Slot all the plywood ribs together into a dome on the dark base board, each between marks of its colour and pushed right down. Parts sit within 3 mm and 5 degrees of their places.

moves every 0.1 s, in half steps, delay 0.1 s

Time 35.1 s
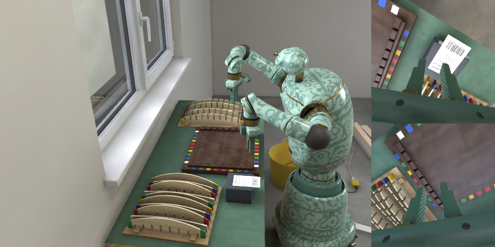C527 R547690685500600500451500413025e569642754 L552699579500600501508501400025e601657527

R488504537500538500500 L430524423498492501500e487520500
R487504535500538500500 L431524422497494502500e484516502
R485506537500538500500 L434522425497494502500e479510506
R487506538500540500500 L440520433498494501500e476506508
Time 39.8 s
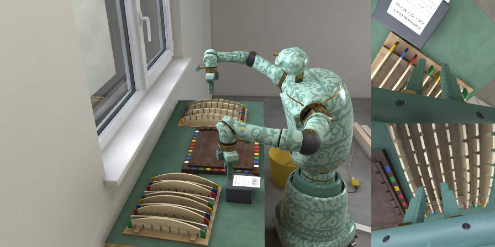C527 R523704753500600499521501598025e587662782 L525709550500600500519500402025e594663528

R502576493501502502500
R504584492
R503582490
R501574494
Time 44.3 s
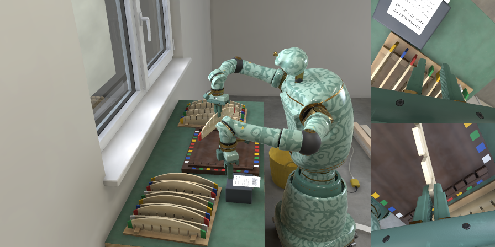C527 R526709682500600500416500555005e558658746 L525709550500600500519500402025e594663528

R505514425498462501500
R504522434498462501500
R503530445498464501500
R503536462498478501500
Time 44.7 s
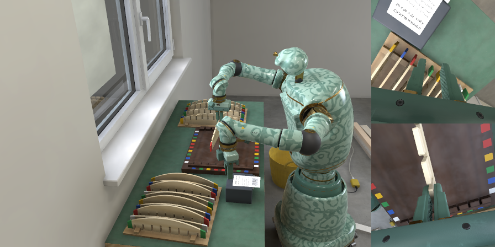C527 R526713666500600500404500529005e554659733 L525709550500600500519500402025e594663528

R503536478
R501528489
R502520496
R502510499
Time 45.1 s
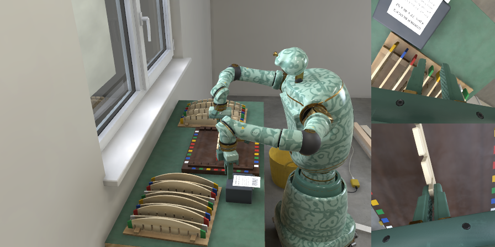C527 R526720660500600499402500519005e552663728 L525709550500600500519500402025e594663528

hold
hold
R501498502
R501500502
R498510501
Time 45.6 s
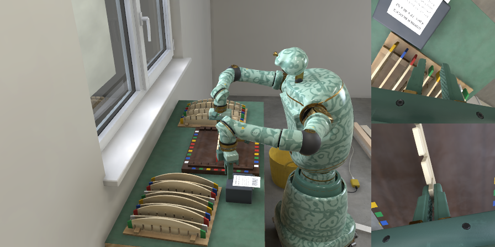C527 R527722660500600499402500520005e552664728 L525709550500600500519500402025e594663528

R496518501499500498500
R497518502497500500500
R500512503496502501500
R502508503
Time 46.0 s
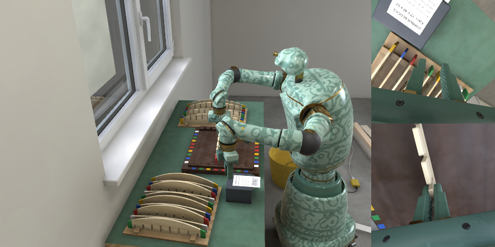C527 R526725660500600498402500520005e552666728 L525709550500600500519500402025e594663528

R502504503
R502502503
R502504503
R501508502
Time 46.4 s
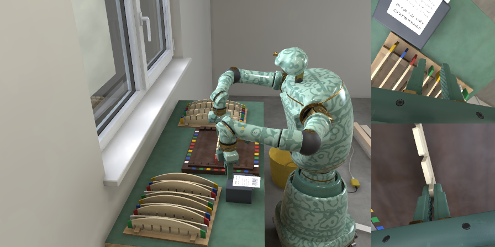C527 R526726661500600497402500520005e552668730 L525709550500600500519500402025e594663528

R501510502502500499500
R500512500504500499500
R499516498507500499500
R500510500
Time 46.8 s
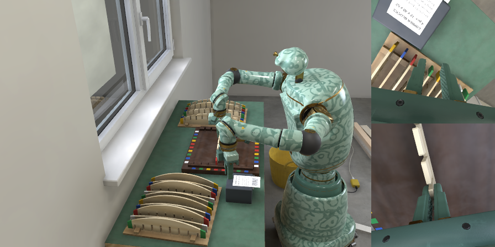C527 R526728661501600498402501520005e552668729 L525709550500600500519500402025e594663528

hold
hold
R501502502
R501502502500500500520
hold
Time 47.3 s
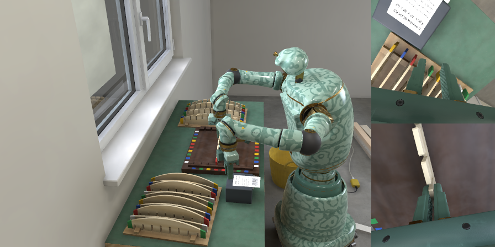C527 R526729660501600500402501520005e551668728 L525709550500600500519500402025e594663528

R500500500
hold
R502494499
R501480502
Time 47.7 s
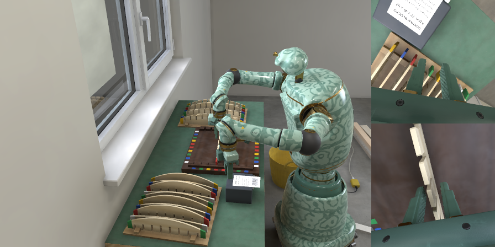C527 R526729661501600500402501520025e551669728 L525709550500600500519500402025e594663528

R501460502
R501436504
R501422514
R503430543
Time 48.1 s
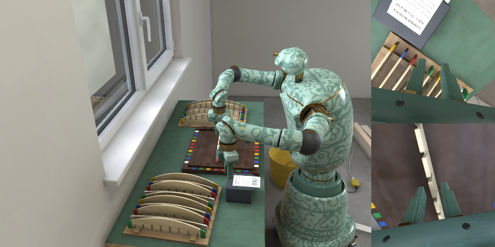C527 R526722661501600500402501520025e552664728 L525709550500600500519500402025e594663528

R504446573500502500500
R503466592500516500500
R502480597500530500500
R503490599502538499500
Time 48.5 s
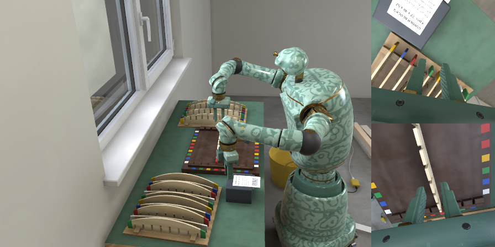C527 R526710674500600499403500524025e557657740 L525709550500600500519500402025e594663528

R502494600502540499500
R503496602500540500500
R503498602500540500500
R505496600502540499500
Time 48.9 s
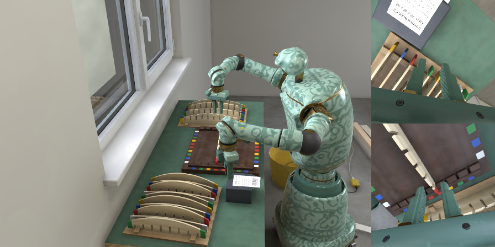C527 R527708695500600499414501550025e564657757 L525709550500600500519500402025e594663528

R503496599503538500500
R502496600503538500500
R503496602502540499500
R503496602502540499500
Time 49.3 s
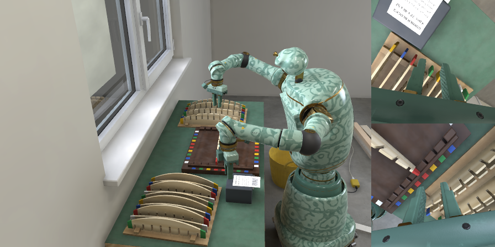C527 R527707714500600499429500570025e575659771 L525709550500600500519500402025e594663528

R502496600500538500500
R502496600500538500500
R502496600502538499500
R503496599502540499500
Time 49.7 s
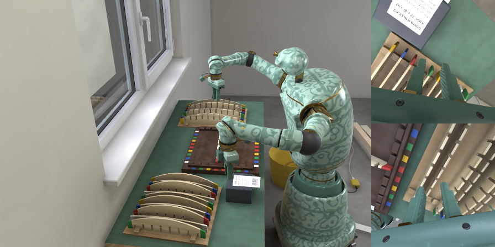C527 R528707738500600499455501589025e586661781 L525709550500600500519500402025e594663528

R503496599503540500500
R502494600503538500500
R502496597502538499500
R502496587500540500500
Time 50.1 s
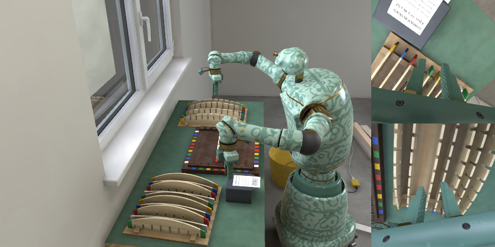C527 R529706759500600499482501598025e594663787 L525709550500600500519500402025e594663528

R502496574501538502500
R502496554503538500500
R501498537502536499500
R501498517502522499500
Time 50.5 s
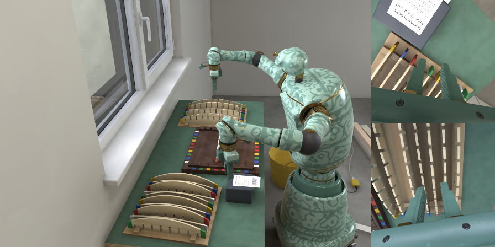C527 R529705775500600499511501599025e599665789 L525709550500600500519500402025e594663528

hold
R500498500
R500500500501500502500
hold
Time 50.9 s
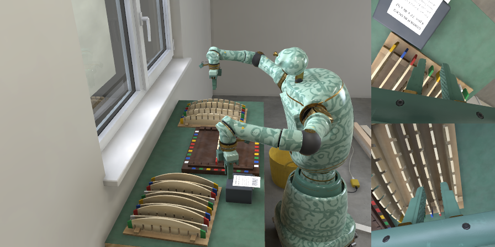C527 R529705778501600500521500598025e599665789 L525709550500600500519500402025e594663528

hold
R502514496
R499534493
R500554490
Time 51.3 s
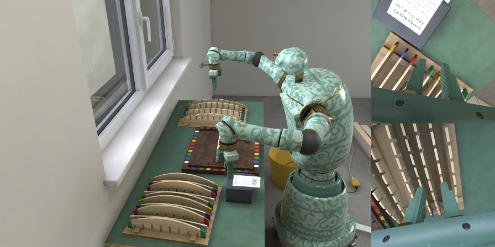C527 R529707777500600500521500598025e599665789 L525709550500600500519500402025e594663528

R499566488
R500572487
R499572488
R499562493498500501500
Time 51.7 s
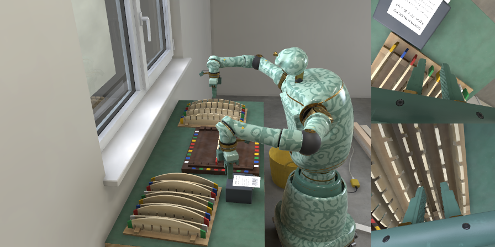C527 R529718775500600501521499598025e599670790 L525709550500600500519500402025e594663528

R500552497
R502536499
R502524499
R500512500
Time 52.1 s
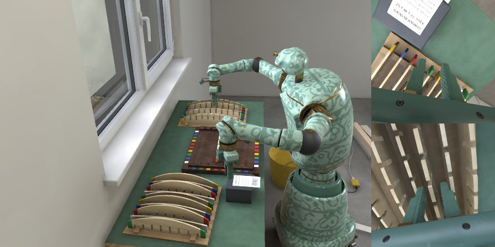C527 R528732774500600500521500598025e599674790 L525709550500600500519500402025e594663528

hold
hold
R502498499500500500475
hold
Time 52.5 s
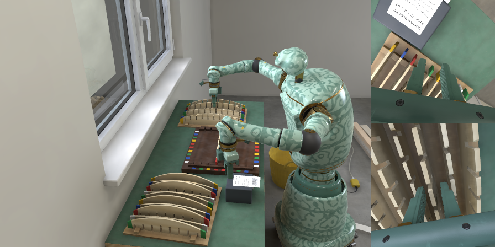C527 R528733774500600500521500598025e599675790 L525709550500600500519500402025e594663528

hold
hold
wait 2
R501480502
R501460502
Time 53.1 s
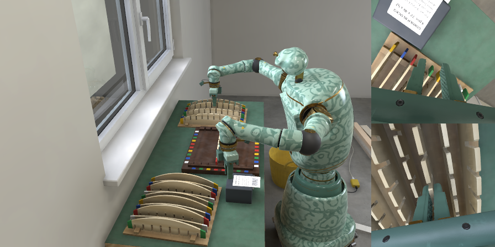C527 R528733774500600500521500598005e599675790 L525709550500600500519500402025e594663528

R502436499
R503420498
R503410488
R503412472502498499500
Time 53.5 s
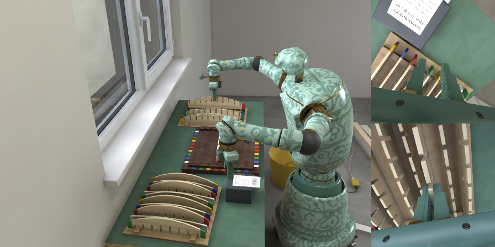C527 R528724774500600500521500598005e599671790 L525709550500600500519500402025e594663528

R504430446502484499500e483464488
R505450422500468500500e477468487
R507470408500462500500e474476482
R508482403499462498500
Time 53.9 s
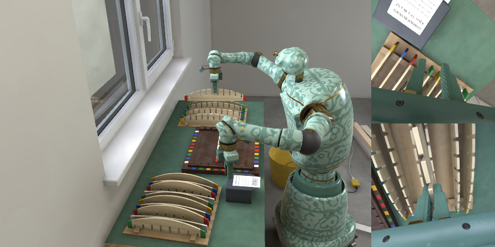C527 R529706763500600500510500600005e596664788 L525709550500600500519500402025e594663528

R508492403499462498500
R508498403500462500500
R508500403498462501500
R507500401497460500500
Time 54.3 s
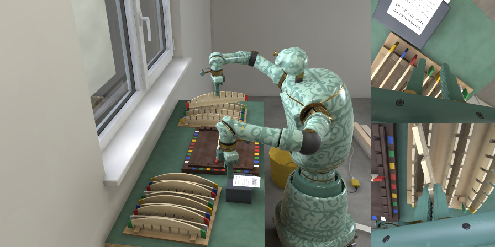C527 R530704743500600501482499598005e588661783 L525709550500600500519500402025e594663528

R508498403497460500500
R507498401500462500500
R507500401500462500500
R507500401497462500500
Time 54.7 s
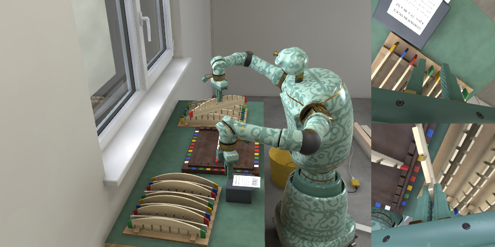C527 R531704722500600500454500589005e578659775 L525709550500600500519500402025e594663528

R508498403497462500500
R508498403498462501500
R507500401498460501500
R506500404497462500500
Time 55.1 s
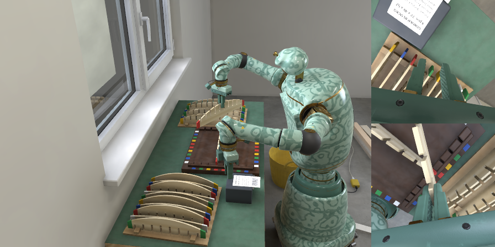C527 R533704701500600500431500572005e568657763 L525709550500600500519500402025e594663528

R506500404499462498500
R507500401498462501500
R507506401498462501500
R508514405498462501500
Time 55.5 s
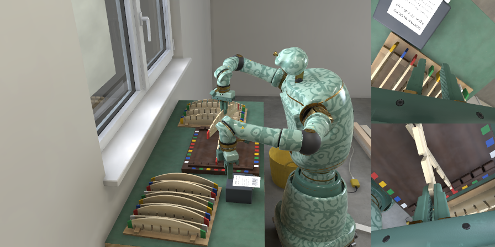C527 R534704680501600500413501550005e559655747 L525709550500600500519500402025e594663528

R506532414498460501500
R505548428498464501500
R503560455497478500500
R500562480
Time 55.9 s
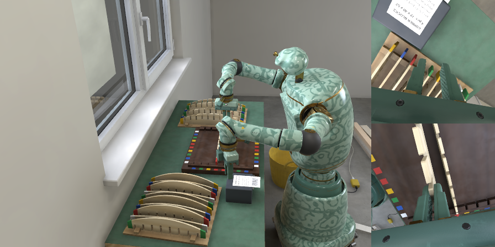C527 R535711661500600500403500523005e554658731 L525709550500600500519500402025e594663528

R499550496
R500536500
R501518502
hold
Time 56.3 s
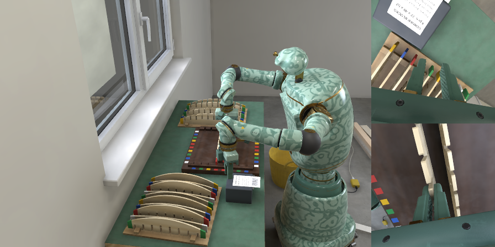C527 R535722659501600499402501520005e552664729 L525709550500600500519500402025e594663528

hold
hold
R502502499
R500506497498498501500
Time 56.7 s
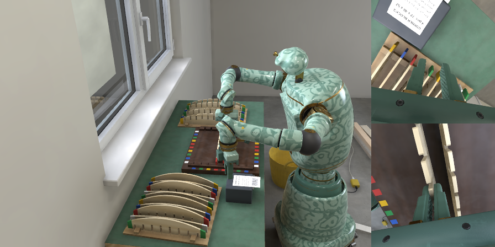C527 R535723659501600499402501520005e552665729 L525709550500600500519500402025e594663528

R502508499
R501510502496500501500
R502508503
R502506506
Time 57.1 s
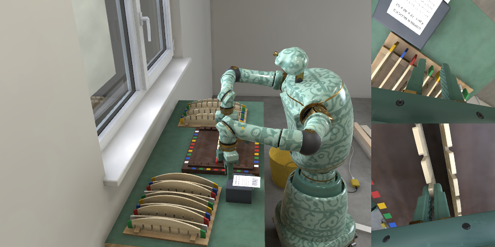C527 R535725659500600497402501520005e552666730 L525709550500600500519500402025e594663528

hold
R501504502
R501508502
R501510502503500500500
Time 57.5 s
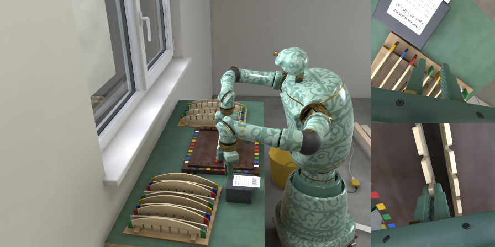C527 R535726659500600497402501520005e552667731 L525709550500600500519500402025e594663528

R502512499504500499500
R500514497504500499500
R500508500503500500500
hold
